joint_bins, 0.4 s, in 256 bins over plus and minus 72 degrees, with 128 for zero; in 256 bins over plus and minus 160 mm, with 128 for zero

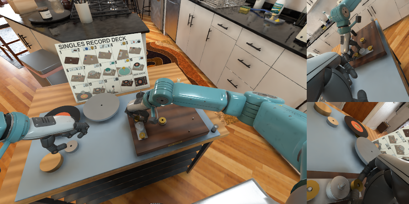R joints 60 34 -70 103 50 -58 16, 486 -61 62, 0 0 -100, 65 76 0, 10, tips 17 29 106, 18 64 107, 6 44 69. L joints 51 55 -45 131 75 -72 -2, 387 151 174, 1 0 -100, -42 91 0, 19, tips 17 -23 106, 17 -70 108, 6 -44 74. Torso joints 308. Base. Head -18 49. Camera 142 -24 561, 63 -20 -75, -30 -95 0

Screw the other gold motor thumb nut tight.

139 123 124 102 187 128 37 42 128 126 128 127 132 129 128 128 128 128 128 128 128 128 128 128 50 128 128 128 128 128 128 128 128 128 128 128 128 128 128 128
